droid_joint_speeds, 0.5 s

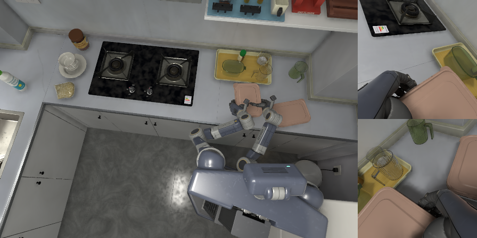R joints -62 48 59 89 -29 -74 66, 583 34 132, 29 72 -63, 63 -64 -44, 67, tips 15 7 124, 21 89 125, 4 88 125, -13 86 122, -28 89 109. L joints 25 39 -67 104 -5 -102 153, 549 120 132, 74 -32 -59, -7 -91 41, 66, tips 15 -8 124, 21 -89 125, 4 -88 126, -13 -86 122, -27 -85 110. Torso joints 616. Base. Camera -53 281 1422, 27 13 -95, 35 -94 -3

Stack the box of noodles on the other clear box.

[-0.04, 0.10, -0.05, 0.24, -0.34, -0.17, 0.27, 0.47, 0.000, 0.000, 0.000, 0.000, -0.006, 0.000, 0.000, -0.003, 0.000, 0.000, 0.003, 0.000, 0.000, 0.000, 0.000, -0.12, 0.24, 0.17, 0.01, 0.35, 0.05, -0.30, 0.48, 0.000, 0.000, 0.000, 0.000, 0.008, -0.002, 0.000, 0.003, -0.002, 0.002, -0.001, 0.000, 0.000, -0.005, -0.002, 0.001, 0.000, 0.000, 0.000]
